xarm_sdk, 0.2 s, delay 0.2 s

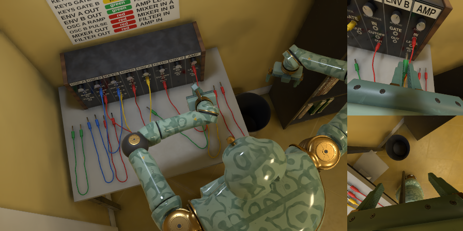R 414 -434 924, 0 -1 -100, -66 -75 1, 110. L 529 -70 991, 75 -20 -63, -24 -97 2, 12. Base. Camera 20 225 2227, 34 -12 -93, -46 -89 -6
right.set_servo_cartesian([414.1, -434.4, 924.4, 179.6, -0.2, -41.5])
right.set_gripper_position(850)
left.set_servo_cartesian([528.8, -70.2, 991.2, 178.3, -51.2, -12.4])
left.set_gripper_position(92)
base.move(0.0, 0.0, 0.0)

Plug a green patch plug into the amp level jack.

right.set_servo_cartesian([414.0, -434.4, 924.3, 179.6, -0.1, -41.5])
left.set_servo_cartesian([534.5, -116.7, 950.1, 178.5, -50.0, -13.1])
left.set_gripper_position(3)
base.move(0.2, -0.1, 0.0)
